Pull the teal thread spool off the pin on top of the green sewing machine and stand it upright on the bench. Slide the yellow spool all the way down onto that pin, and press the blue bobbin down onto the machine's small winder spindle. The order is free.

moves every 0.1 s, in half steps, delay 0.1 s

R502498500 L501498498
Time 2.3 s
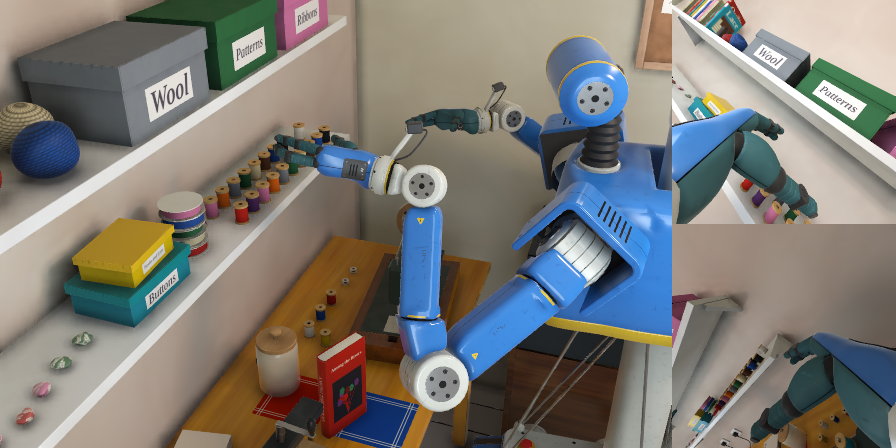C529 R549661656441493420419512558096t515488623i521606624m504606625e662714684 L481622546444497583580521556096t515512623i521394624m504394625e531706487

R502494500 L502494500
R501484498e500486500 L502484500e500488500
R501470498e500472500 L504470499e500474500
R503458497e500460500 L503458497e502462500
R504448499e497454503 L503448497e496452501
R502440500e494448508 L501440498e494444501
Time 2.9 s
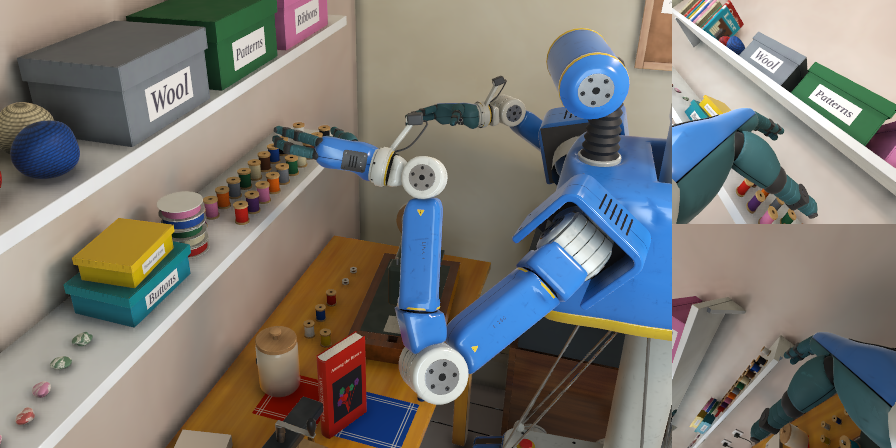C529 R549654656441493420419512558096t515488623i521606624m504606625e662707685 L481616546444497583580521556096t515512623i521394624m504394625e530698487

R502446500e497450505 L501446498e496450501
R501452498e499454502 L502452500e500454500
R501454498e500456500 L502454500e500458500
R501452498e498456500 L504452499e500456500
R502452500e500454500 L503452497e500456500
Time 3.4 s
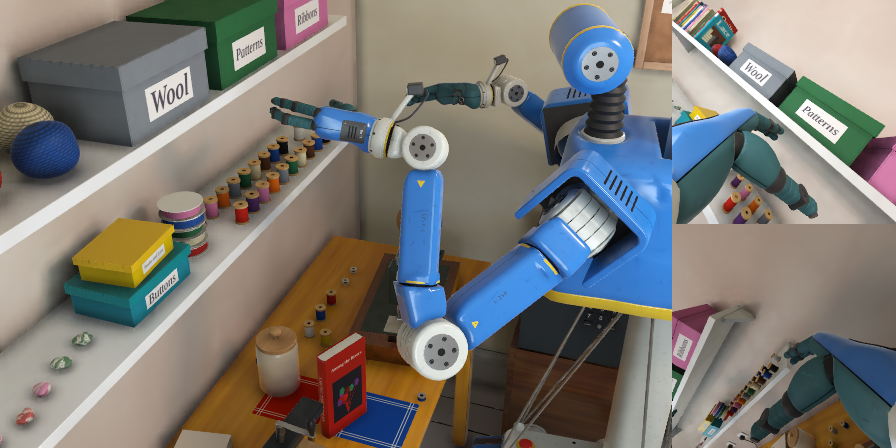C529 R549642656441493420419512558096t515488623i521606624m504606625e661695685 L481603546444497583580521556096t515512623i521394624m504394625e530686487

R502452500e500454500 L501452498e500456500
R502454500e500456500 L501454498e502458500
R501454498e500456500 L502454500e500456500
R501452498e500456500 L504454499e500456500
R503452497e500454500 L503452497e500456502
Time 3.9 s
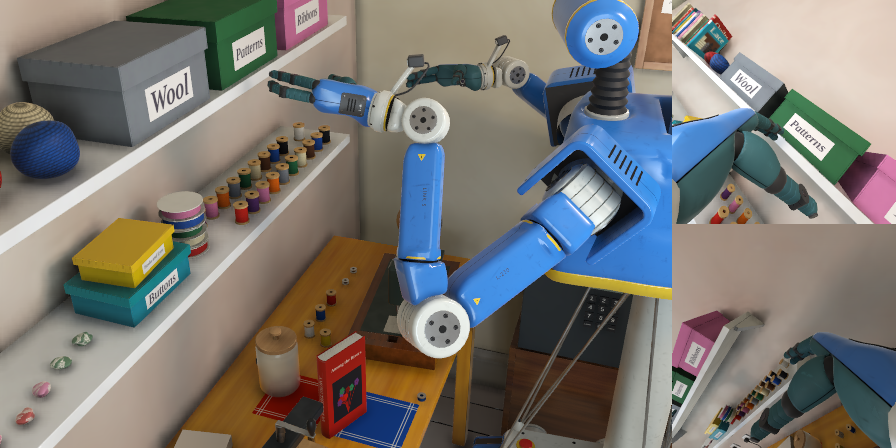C529 R549630656441493420419512558096t515488623i521606624m504606625e661683685 L481592546444497583580521556096t515512623i521394624m504394625e530675487

R504452499e500456500 L501452498e500456502
R504458499e501458498 L501456498e502460500
R502468500e504464493 L502468500e508470498
R501480498e504478493 L503482497e508484498
hold
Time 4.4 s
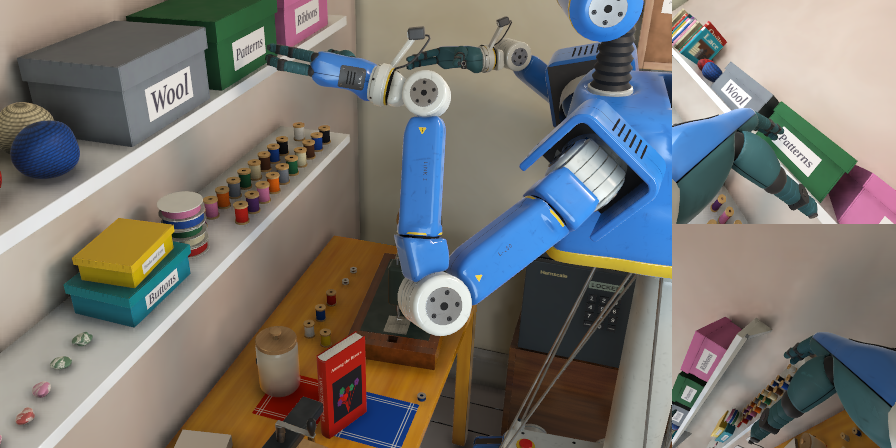C529 R549621656441493420419512558096t515488623i521606624m504606625e662674684 L481582546444497583580521556096t515512623i521394624m504394625e531666487

L501496498
hold
hold
L504496499
hold
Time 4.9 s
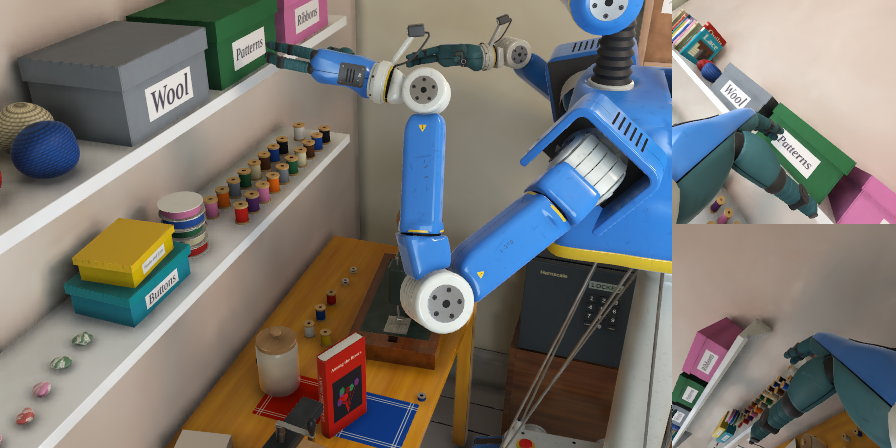C529 R549621656441493420419512558096t515488623i521606624m504606625e662674684 L481582546444497583580521556096t515512623i521394624m504394625e531666487

Li499500500m500508500
Li497500500m500530494
R502498500 Li495500500m501553474
Li495500500m502552453
Lm501531456
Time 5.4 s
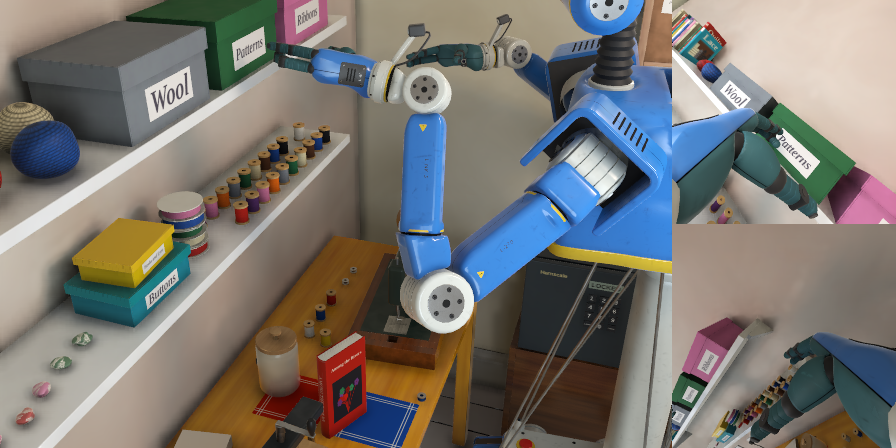C529 R549621656441493420419512558096t515488623i521606624m504606625e662674684 L481582546444497583580521556081t515512623i518395624m505437611e531666487

Lm501510474
Lm501502491
hold
hold
hold
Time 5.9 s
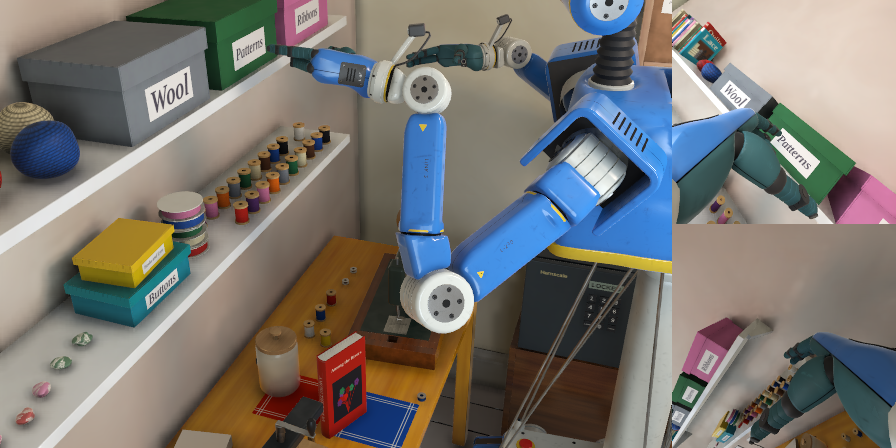C529 R549621656441493420419512558096t515488623i521606624m504606625e662674684 L481582546444497583580521556072t515512623i515395624m506457574e531666487

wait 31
L503502497497502503500t500498501i500504501
L505510495489506507500t500488502i500517502
L506524492480510511500t500488501i500517501
L506536492474514513500t500487500i500513500
L510548491471518516500t500492500i500511500
L512554491469518516500i500513500
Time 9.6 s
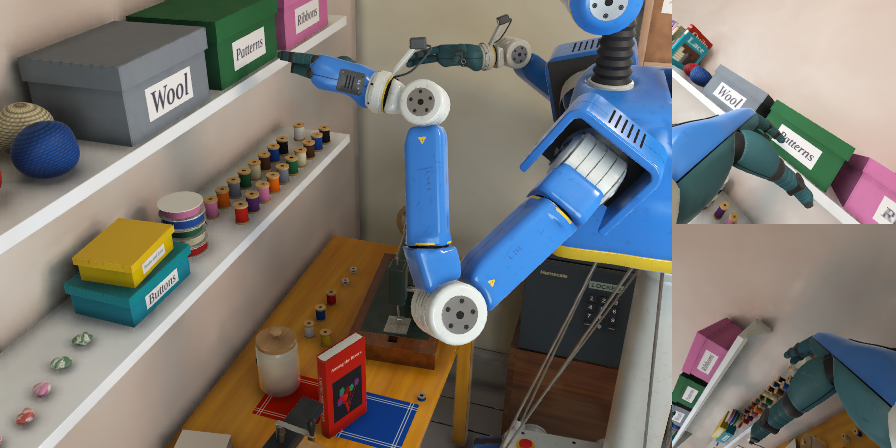C529 R549621656441493420419512558096t515488623i521606624m504606625e662674684 L482588545450505586582535545048t515498627i515413625m506457574e539671479

L512562491468518518500t500497498i500512500
L515568494468518518500t500491500i500511500
L517574496469518516500t500489500i500505500
L520580497469518516500t500489500i500504500
L522586497467520517500t500490500
